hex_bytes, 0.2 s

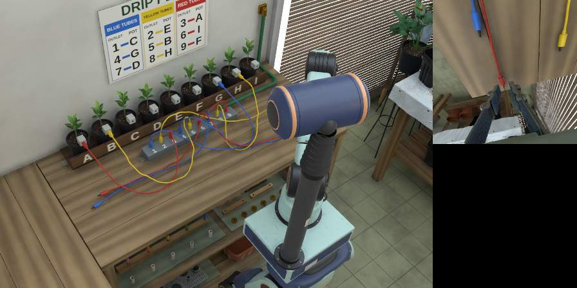R 506 1432 1546, 27 94 22, -61 -1 79, 26. Base. Camera 1486, 3 73 68, 100 -4 0

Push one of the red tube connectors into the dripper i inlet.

81D7EC81D800800800D04800800800
